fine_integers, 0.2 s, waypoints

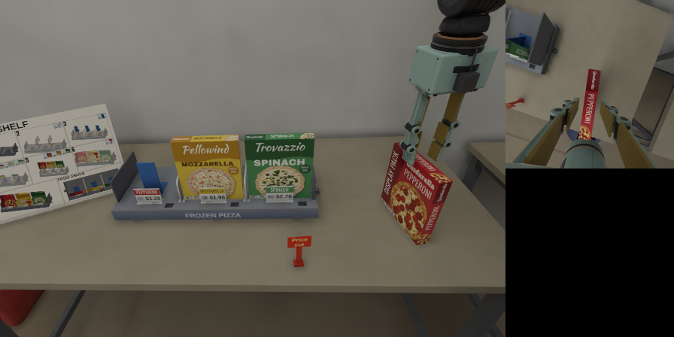R 153 -487 229, 0 -1 -100, -97 -24 0, 56. Base. Camera 494 153 625, 10 -82 -57, -100 -8 -6
15296,-48660,22923,24682,-19342,28,5569,0,0,0

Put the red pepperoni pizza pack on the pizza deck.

15298,-48662,20184,24668,-19332,-70,5570,-15,2,-2
